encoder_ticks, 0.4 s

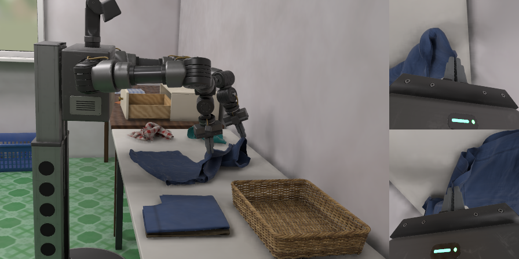R joints 98 17 -110 101 -61 -5 75, 547 -89 127, 18 14 -97, -97 -12 -20, 3. L joints 89 11 -97 58 -65 -17 28, 739 141 137, 45 1 -89, 85 -30 42, 3. Torso joints 712. Base. Camera 246 -1867 666, 12 96 -24, 99 -11 6
3165,2243,792,3195,1349,1991,2903,3,3057,2172,943,2711,1307,1850,2364,3,712,0,0,2048

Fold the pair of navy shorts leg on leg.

3167,2245,791,3176,1344,2012,2889,4,3058,2191,963,2729,1286,1842,2417,3,712,0,0,2048
